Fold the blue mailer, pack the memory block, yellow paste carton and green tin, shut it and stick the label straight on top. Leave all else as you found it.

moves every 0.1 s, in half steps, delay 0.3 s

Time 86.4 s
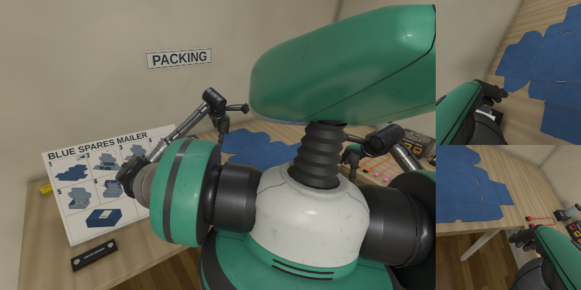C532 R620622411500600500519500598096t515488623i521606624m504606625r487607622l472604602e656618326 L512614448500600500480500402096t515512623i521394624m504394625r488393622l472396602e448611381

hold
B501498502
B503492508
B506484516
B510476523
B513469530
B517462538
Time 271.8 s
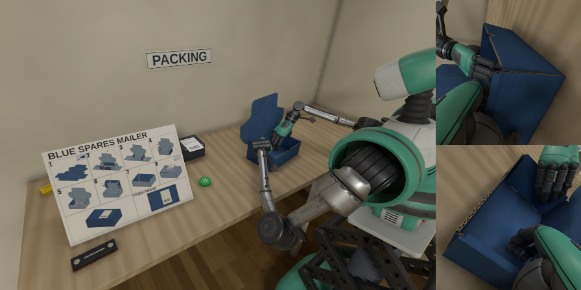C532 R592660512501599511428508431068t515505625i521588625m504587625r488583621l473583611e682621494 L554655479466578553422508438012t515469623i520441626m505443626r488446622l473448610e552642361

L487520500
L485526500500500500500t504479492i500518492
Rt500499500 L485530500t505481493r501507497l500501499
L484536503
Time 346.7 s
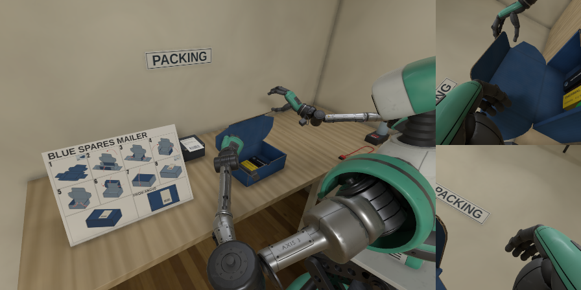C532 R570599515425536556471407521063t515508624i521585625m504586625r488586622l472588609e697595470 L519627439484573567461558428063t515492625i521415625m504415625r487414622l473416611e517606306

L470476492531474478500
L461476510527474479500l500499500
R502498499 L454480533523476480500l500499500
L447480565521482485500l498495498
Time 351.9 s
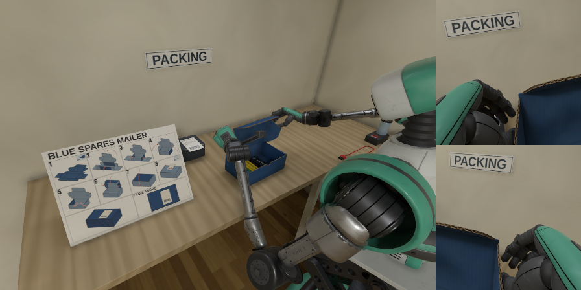C532 R570619493427568507457447573018t513532624i521565625m504564625r488566622l472567609e701588469 L520620454513568572559553439019t513469624i521435626m504436625r487435622l472433609e543647336

R493498490499520504500t505496501 L509498503504480499500t504503500e523506514
R496498495t505500500 Lt504499500
Rt504503500 L504498499t504497500
R499498496500500500500t504505499 L502498499500500500500t504495500
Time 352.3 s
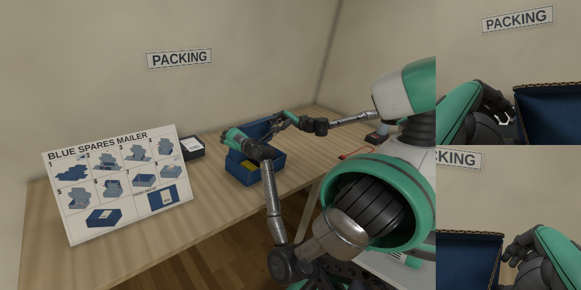C532 R569619489430566527484448584032t513518626i521566626m504565625r488566622l472567609e690590473 L523620456492565575577552463031t513481626i521435626m504435625r487435622l472433609e559654343

Rt503506499i500497499 L502498499t504494499
R499496498t503507499 Lt504494499
Rt502507499i500494498 Lt504494499
Rt502503500i500498499m500504500r500504500l500504500 Lt504498499i500498499m500498500r500497500l500497500
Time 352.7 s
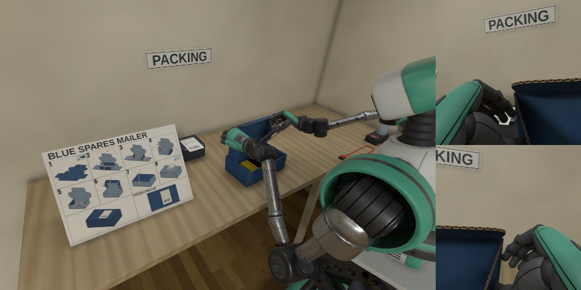C532 R568619489430566528485448584031t515521625i521568626m504565625r488566622l472567609e689591474 L523620456491565575577552464028t514478625i521435626m504435625r487435622l472433609e560654344

R498496501499498498500t502495500i500505499m500509500r500509500l500510500 L499498503497502499500t503505500i500492500m500492500r500492500l500492500
R497494503496494495500t501486500i501513499m500514500r500512500l500513500 L495496504493506498500t503513500i500487500m500487500r500488500l500487500e468488504
R495494506496494493500t501483499i501515499m500512500r500512500l500510500 L493496504491506497500t503518500i500487500m500487500r500488500
R496496508496494493500t501485499i500509500l500507500 L493498504491506497500t502517499r500491500l500492500
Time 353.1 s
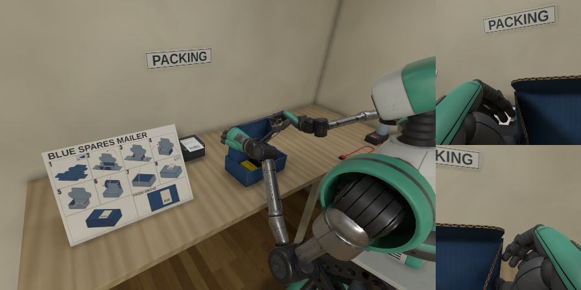C532 R568619489430566528485448584026t516526624i521568625m504567625r488567622l472569609e689591474 L524620456491566575577552463024t516473624i521434625m504434625r487433622l472431609e560654344

R498496507496494493500t501490499 L494498506491508497500t501513499
R498494507495494491500t501494500 L495496506491508497500
R498494507495494491500i500499501 L495494504491506499500t500504500
R496494508496492493500t502499500 L493496504491506499500t500501500
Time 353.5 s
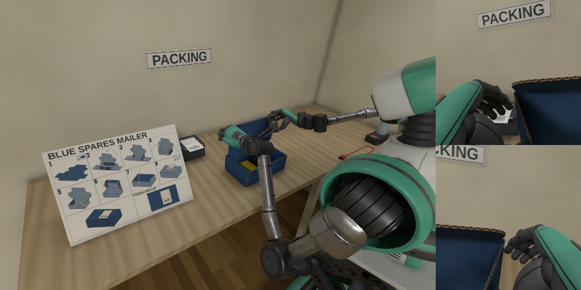C532 R568618490433571522478452585055t515511624i521581625m504580625r488580622l472582609e689589473 L522620456496571571576548457054t517489624i521420625m504420625r487420622l472419609e554652346

R496496508496492493500t502501500 L493496504489508497500t500498500
R496496508495494491500t502503501 L494496506489508497500t500496501
R495496506496486489500t501504501 L496496508490514501500t501496501
R490496501498476488500t501504501 L499496511489524504500t501495501
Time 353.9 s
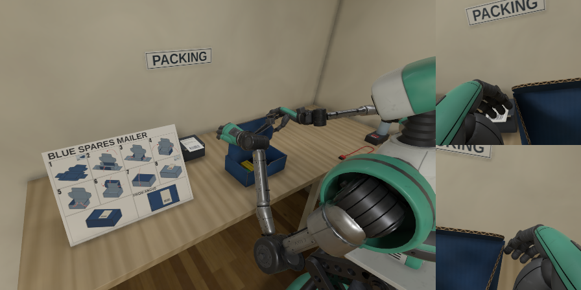C532 R567618492436575516471457585058t515507624i521580626m504580625r488581622l472583609e690587473 L521619457501575566574543449059t516494623i521420625m504420625r487419622l472417609e550649348

R488496502500468485500t501504501 L502496512487532504500t501495500
R485496500501464483500 L504496513485536505500t500498500
R485496500504462484500t502503500 L506496513485538507500t500492500i500505500m500502500r500506500l500506500
R485496500504462484500t501504500i500498500m500499500 L507496515485538507500t501486499i500509500m500504500
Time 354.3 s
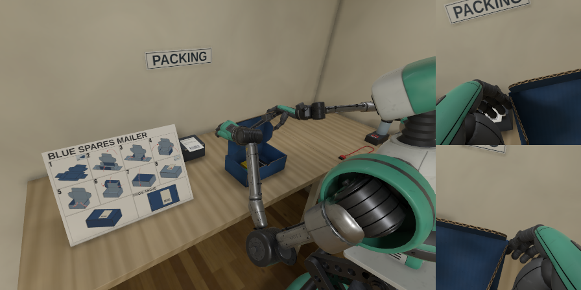C532 R566618492442581507456462581054t515511624i521580626m504580625r488581622l472583609e691585473 L521619459509581558566539436055t515490624i521420625m504420625r487419622l472417609e544645351

R487496500504464484500t501512498i500494499m500497499e482470503 L508496512485536507500m500504499
R488496495505468488500t500502499i500500499m500500501e484474503 L509498510488534508500t501491499i501508500m500505500r500503500l500502500
R500502485513478494500i500502500m500501501e496488499 L514506498498524513500t501497500m500505500r500506500l500506500
R513512475521488502500t501497500m500502500 L522512483508512520500t501499500r500507500l500506500
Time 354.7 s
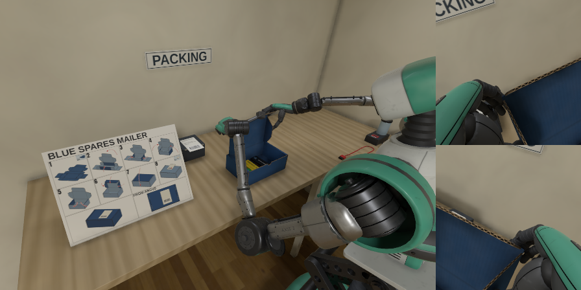C532 R563617492453588493431467564053t515512625i521579626m504580625r488581622l472583609e689581474 L522618461519588544544533416043t515481624i520423625m504422625r487424622l472423609e536638354

R521516466526496509500 L527516471515504522500t501500500i500504499m500503500r500507500l500506500
R522520464526500511500 L530520468518500524500m500502500l500504500
R521518466526500511500t502500501 L529520470520500523500t501501500i500503500
R521518466526498511500 L527520471517500522500
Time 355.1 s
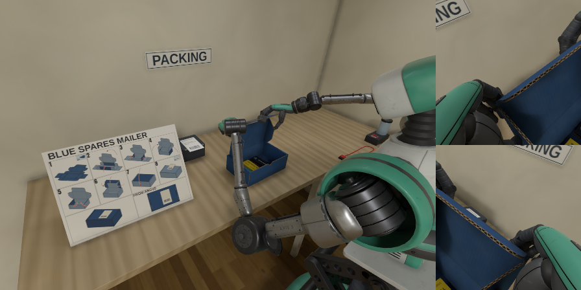C532 R564619489456590497422463550052t514513624i521580625m504580625r488581622l472583609e689578473 L525620460515590542527537411035t514477624i521427625m504428625r487430622l472428609e533635353

R514512477519498507500 L519514480511500515500t501502500i500502500
R505504490t503501500 Lt501502501
hold
R498500501500500500500t503502500 L500502500500500500500
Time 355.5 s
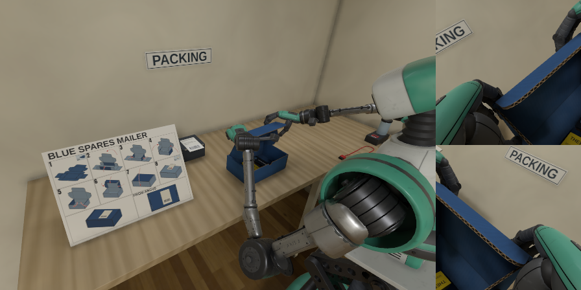C532 R568622482449585514425448541053t514512625i521580625m504581625r488581622l472583609e696585471 L530624454500585553519552417034t514478624i521427626m504429625r487433622l472431609e538643340

Lm500499500
hold
R501500497 L502502499
R511506495506500500500t502502500 L513506496503498503500
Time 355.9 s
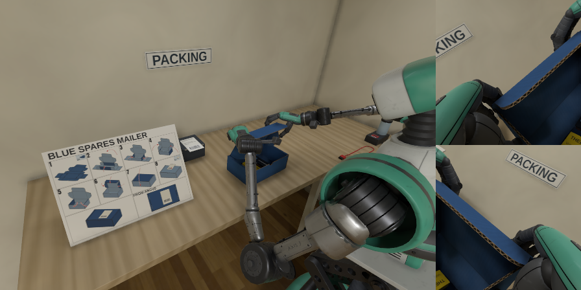C532 R568623482448584515425447540053t515512625i521580625m504581625r488581622l472583609e697586471 L530624454499584554518553417036t514480624i521427625m504429625r487433622l472431609e539644338

R520514490513500502500 L525512492505496509500i500502500
R522524483520502502500 L529522485507496515500
R518530478521504502500 L526530482506496521500
R516534478521506502500 L521536479507494523500
R516532483519506500500 L516536478506492519500
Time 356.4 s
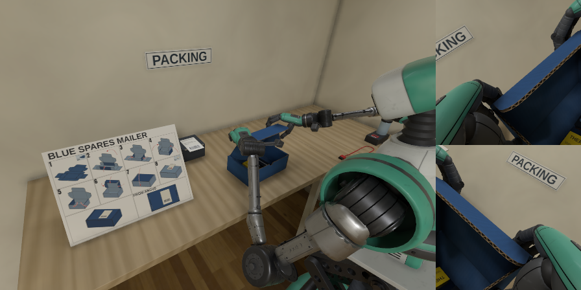C532 R570624481448583519425445537052t515513625i521580625m504581625r488581622l472583609e699587470 L532625453496583555518555418037t513479624i521427625m504428625r487433622l472431609e541645336

R515528487509502495500 L511534480499496511500
R514524491495498489500 L504530480489502499500t502500500
R515520500480490481500 L497526482477512486500
R516512504471482475500 L491516484468520478500
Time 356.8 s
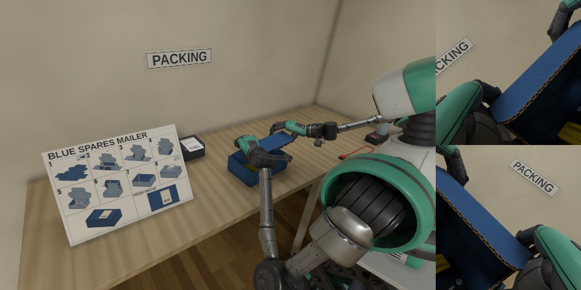C532 R575630477447578533427438530052t515514625i521581626m504581625r488581622l472583609e701592469 L536631449481578559512562422039t513480624i521424626m504428625r487433622l472431609e548649327

R509500503478486484500 L493506490476514482500
R503496501490494495500t500500499 L496502495t500501500i500502499m500497500r500491500l500491500
R502500499t499499500 Lt500507500i500495499m500491500r500487500l500486500
Lm500490500r500488500
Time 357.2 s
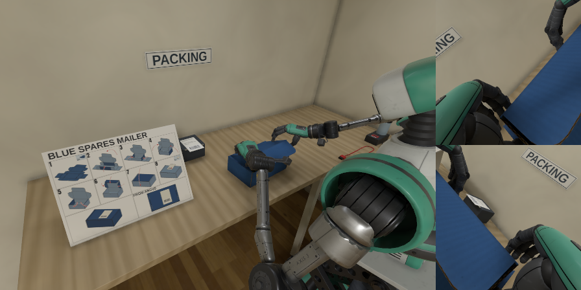C532 R578635476456587521418451531052t516514625i521580626m504581625r488581622l472583609e703589467 L537636445491587549510550414039t515480625i521424626m504428625r487433622l472431609e542645325

Rt499499500 Li500495500m500494500r500493500
L500500500500502500500m500499500
hold
L500498500500500500500
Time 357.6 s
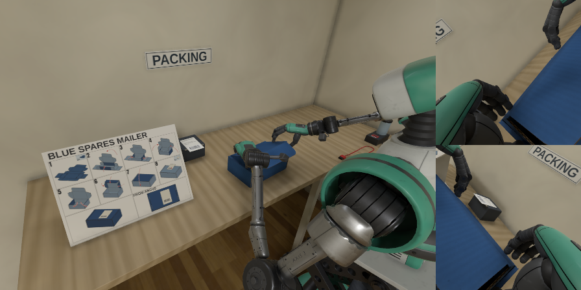C532 R579635476457589516416455531052t516513624i521580626m504581625r488581622l472583609e704588467 L537636444495589545510545411049t515485625i521420625m504421625r487422622l472419610e540644326

R502498499 Li500501500
hold
Li500502500
R500500500
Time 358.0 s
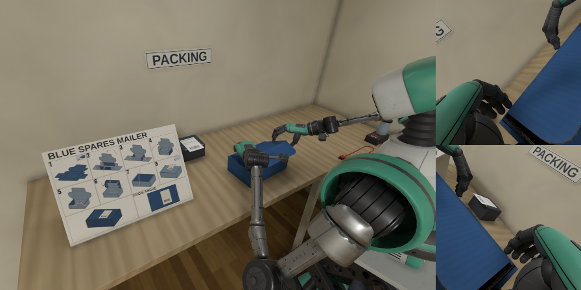C532 R579635476457589516416455531052t515513624i521580626m504581625r488581622l472583609e704588467 L536636444495589545509545411054t515487624i521417625m504419625r487419622l472418609e539644326

R502504499498496492500 L501504497491504499500i500502500
R506508498492488475500e482472510 L504508492474510498500i500503500
R506508498489482466500e475460514 L503510491464514499500
R504504501491486469500e473468513 L500504492466512500500
R508490504494492481500 L494492494479508500500i500504500
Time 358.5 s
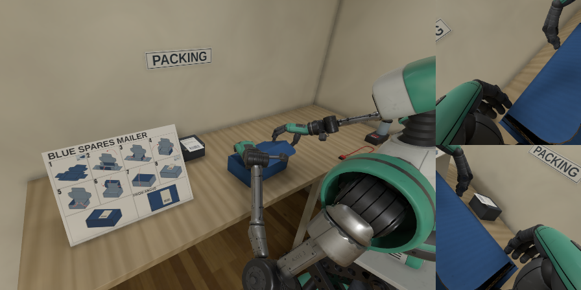C532 R579635476459590515415457530053t515513624i521581626m504581625r488581622l472583609e704587467 L537637443496590543509543410054t515487624i521418625m504420625r487419622l472418609e539643327

R509470508 L489472493i500505500
R509452514500498500500 L484454495i500505500
R507444523 L477444499502500499500
R502440533 L468440506500500500500
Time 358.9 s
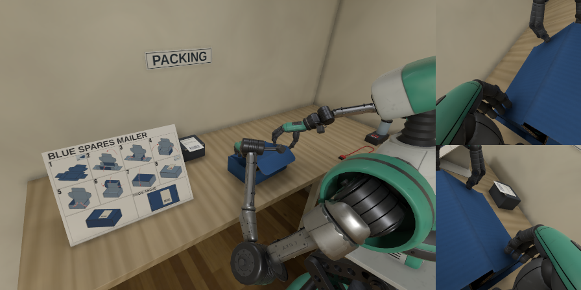C532 R581636476478597506406477523053t515513624i521580626m504581625r488581622l472583609e699581470 L537637441499597523501523403054t515487624i521418625m504420625r487419622l472418609e532638334

R496434541499500496500 L460434512497500499500i500501500
R495444539 L466442513496500499500i500498500
R498470521 L481468508
hold
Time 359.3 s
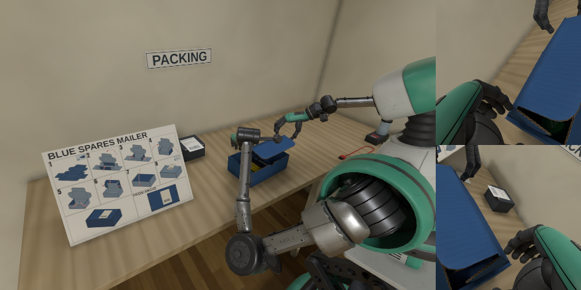C532 R583625481478597506405477523052t515513624i521580626m504581625r488581622l472583609e701579468 L532626441499597523501523403051t515487624i521422625m504420625r487419622l472418609e528634338

Li500499500
hold
hold
R475472468497508497500t500498500i500502500m500502500r500502500l500502500e475476508 L486534523496504501500t500502500i500497500m500498500r500497500l500497500
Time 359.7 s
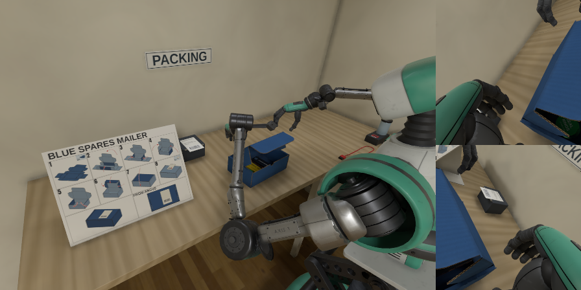C532 R582618486480598505405479523052t515513624i521580626m504581625r488581622l472583609e699577469 L527619443500598521501521402052t515487624i521421625m504420625r487419622l472418609e525629344

R451446438496516495500t500492500i500508500m500508500r500508500l500508499e450452513 L475568548490508501500t500505500i500494500m500495500r500494500l501497500
R438442423498520494500i500508500 L470582558487508500500i500495500
R438460421498520494500 L469584556487508500500l501497500
R437476419499518496500 L474584550490508501500l500497500
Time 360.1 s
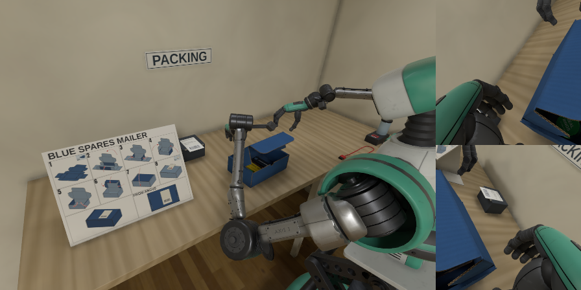C532 R581616483480598505405480525053t515513624i521580626m504581625r488581622l472583609e698575470 L526621444500598520500520402053t515487624i521420625m504419625r487419622l472417609e525629344

R439500418499518496500e405458504 L481584541490508503500
R443516425497516497500l501499500e410468500 L489574524492506502500
R454526439497514499500e422480497 L497556509494504502500
R474534464499508498500e452498500 L507534496
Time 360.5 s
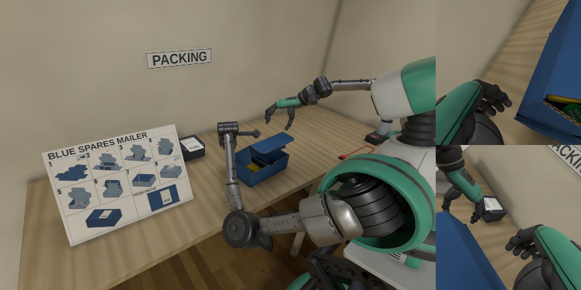C532 R568607467485599506409484539068t515505624i521588626m504588625r488589622l472591608e681564472 L520639456501599510493510401062t515492624i521415625m504415625r487414622l473412609e527629352

R491534486l500499501e477504501 L515510487
R501536497 L513500488500500500500
R502538499501500502500
R499540503502500508500l500501500
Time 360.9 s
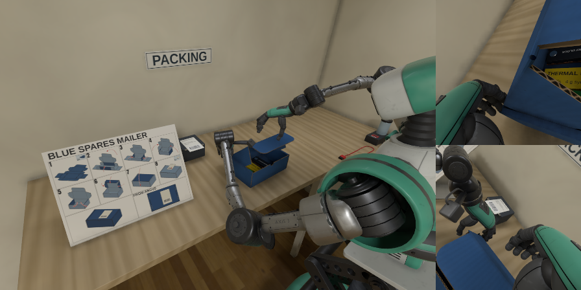C532 R558612454488599507413486547068t515505624i521588626m504588625r488589622l473590608e665560472 L519652458500600505490505401062t515492624i521415625m504415625r487414622l473412609e529631354

R494538508505500511500
R492534515505500509500
R487530519504500505500t499502501
R482528522500500500500
